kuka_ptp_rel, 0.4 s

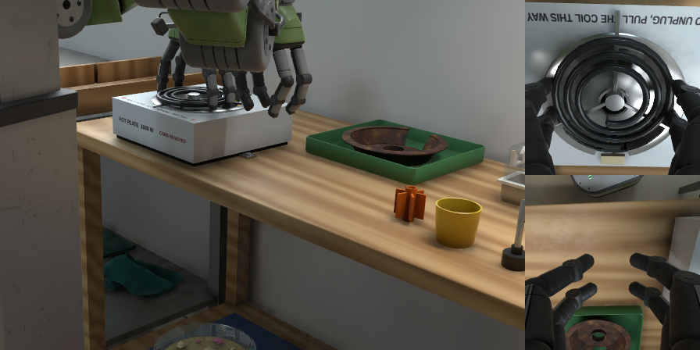R joints -20 -37 86 67 112 157 58, 401 -80 123, 0 0 -100, 27 96 0, 38, tips 19 -27 146, 18 27 146, -18 27 146, -18 -27 146. L joints -9 -12 70 54 122 145 26, 499 130 92, 0 0 -100, 26 97 0, 124, tips 19 70 147, 18 -70 146, -18 -71 147, -18 69 147. Torso joints 685. Base. Camera -589 -649 384, 82 48 -31, 51 -86 4

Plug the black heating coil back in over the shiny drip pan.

R: PTP_REL {A1 0.01, A2 0.11, A3 -0.04, A4 -0.07, A5 -0.04, A6 0.05, A7 -0.05}
L: PTP_REL {A1 -0.09, A2 3.46, A3 -2.23, A4 -1.69, A5 0.75, A6 -0.95, A7 0.84}
L: GRIP(109.2)
